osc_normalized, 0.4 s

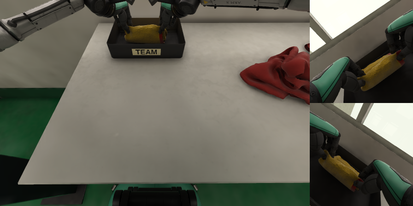R 756 -32 885, 27 19 -94, 94 16 30, 2, tips 25 33 125, 21 53 126, 6 48 124, -13 47 121, -28 49 110. L 760 109 884, 27 -18 -95, -95 13 -30, 4, tips 10 -33 124, 21 -50 126, 4 -55 128, -12 -47 122, -28 -49 109. Base. Head 0 41. Camera 202 0 1149, 54 0 -84, 0 -100 0

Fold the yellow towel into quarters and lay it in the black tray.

[-0.094, 0.000, -0.088, -0.020, 0.142, -0.001, 1.00, 0.000, 0.000, 0.000, 0.000, 0.000, 0.000, 0.000, 0.000, 0.000, 0.000, 0.000, 0.000, 0.000, 0.000, 0.000, -0.089, 0.004, -0.091, 0.020, 0.128, -0.001, 1.00, 0.000, 0.000, 0.000, 0.000, 0.000, 0.000, 0.000, 0.000, 0.000, 0.000, 0.000, 0.000, 0.000, 0.000, 0.000, 0.000, 0.000, 0.000, 0.000, 0.000]
